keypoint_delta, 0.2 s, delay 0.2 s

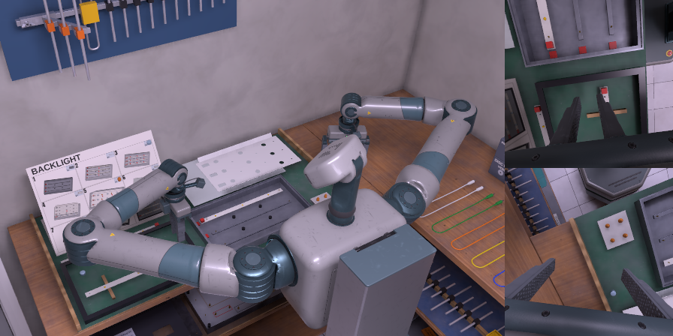R 353 1266 1542, 0 100 0, -100 0 -3, 128. L -210 1311 1235, 0 100 1, 52 1 -85, 31. Base. Camera 1393, 1 64 77, 100 -2 0

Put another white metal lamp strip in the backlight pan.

R500500500499499500499500500 L414502416500499499500500499 B500500500
